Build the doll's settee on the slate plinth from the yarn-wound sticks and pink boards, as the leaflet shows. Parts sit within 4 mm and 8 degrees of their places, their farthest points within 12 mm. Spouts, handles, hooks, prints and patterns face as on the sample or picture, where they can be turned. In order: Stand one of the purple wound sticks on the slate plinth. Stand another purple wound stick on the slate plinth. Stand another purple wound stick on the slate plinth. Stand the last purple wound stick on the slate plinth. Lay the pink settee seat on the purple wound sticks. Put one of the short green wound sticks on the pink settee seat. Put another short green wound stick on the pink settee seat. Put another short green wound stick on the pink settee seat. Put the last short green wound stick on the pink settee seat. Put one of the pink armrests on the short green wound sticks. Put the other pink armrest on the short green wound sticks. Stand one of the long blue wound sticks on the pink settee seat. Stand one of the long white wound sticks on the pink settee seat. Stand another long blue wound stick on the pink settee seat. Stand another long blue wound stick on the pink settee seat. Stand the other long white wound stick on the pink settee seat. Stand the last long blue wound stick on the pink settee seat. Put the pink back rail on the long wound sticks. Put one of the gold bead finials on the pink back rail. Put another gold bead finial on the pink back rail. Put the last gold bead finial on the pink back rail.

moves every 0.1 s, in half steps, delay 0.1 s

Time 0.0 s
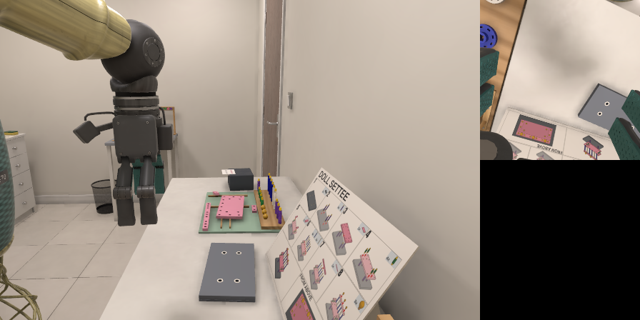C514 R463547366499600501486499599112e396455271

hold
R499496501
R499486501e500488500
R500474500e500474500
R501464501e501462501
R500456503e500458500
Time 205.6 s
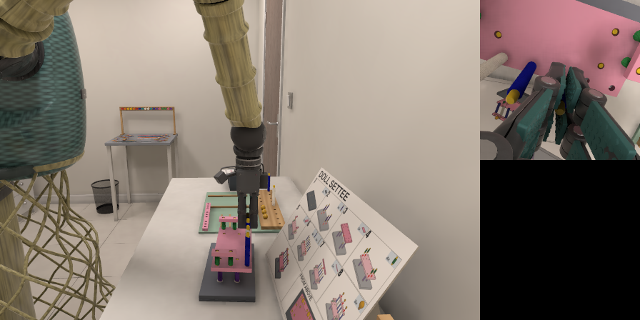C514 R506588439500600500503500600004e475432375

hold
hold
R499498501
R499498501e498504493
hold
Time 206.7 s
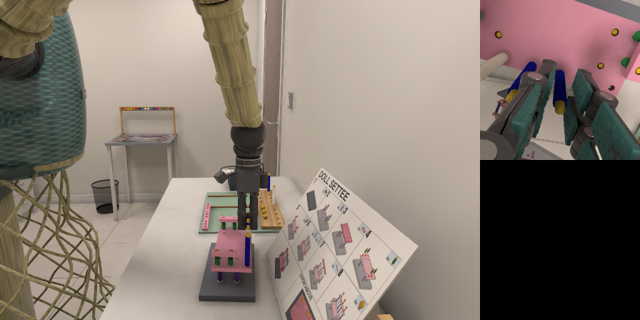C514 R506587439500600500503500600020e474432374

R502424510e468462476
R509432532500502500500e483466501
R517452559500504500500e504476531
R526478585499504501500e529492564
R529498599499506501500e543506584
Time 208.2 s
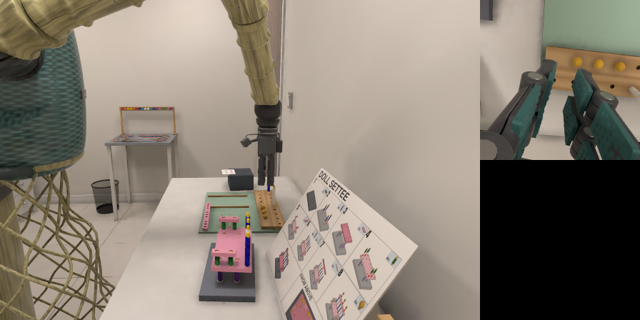C514 R522578500499600500516501599020e488437422

R531522603501506499500e513546581
R531522600501506499500
R529522593501506499500
R525524582501504499500
R517526556501504499500e502540545
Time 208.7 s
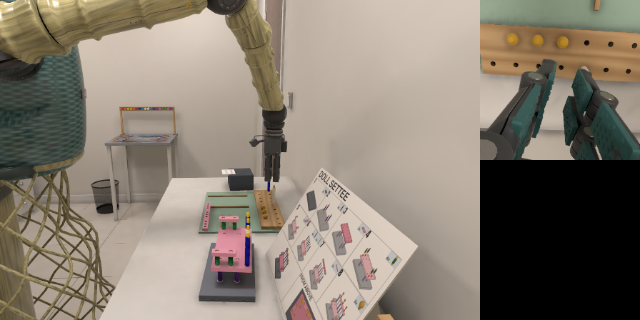C514 R530584528498600500521500598020e491449444

R510524528e503530524
R506514508e502516510
hold
hold
hold
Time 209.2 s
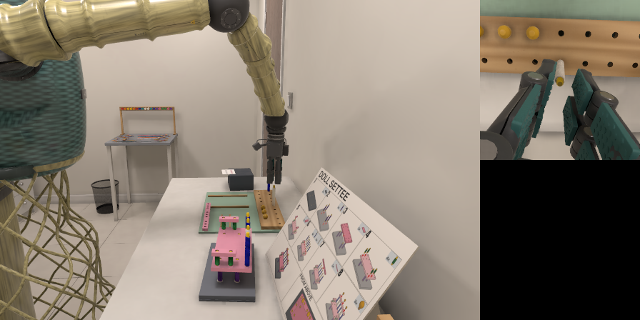C514 R533589536499600501523500597020e491456452

R500512500
R500526500
R499540499
R500546500
R500540500e504534504
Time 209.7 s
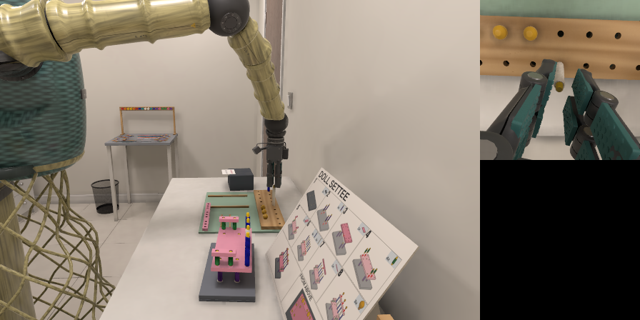C514 R533594536499600501523500597020e491459453

R500526500
R499520499
R500514500
R499508501
hold
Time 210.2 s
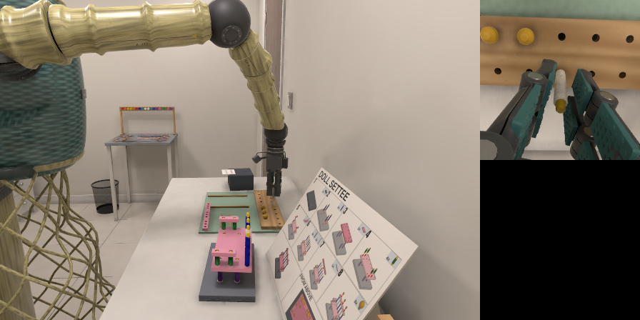C514 R532602536499600501523500597020e492465454

hold
R501498499500500500486
hold
hold
R499500501
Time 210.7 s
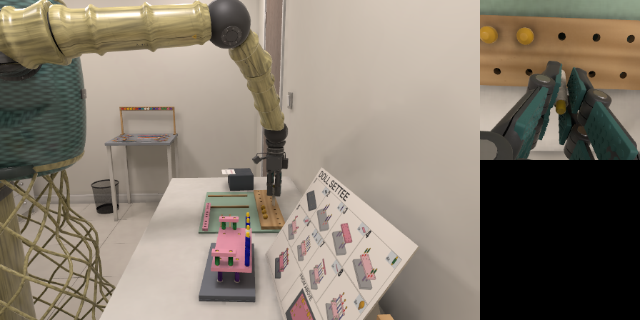C514 R533602536499600501523500597005e492465454

hold
R500500500500500500497
hold
hold
hold
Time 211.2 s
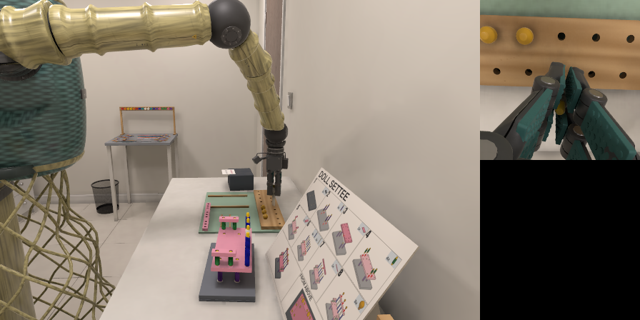C514 R533602536499600501523500597004e492465454

R499482501
R497466497
R495454482
R487456461500496500500
R478464435500494500500e500450438
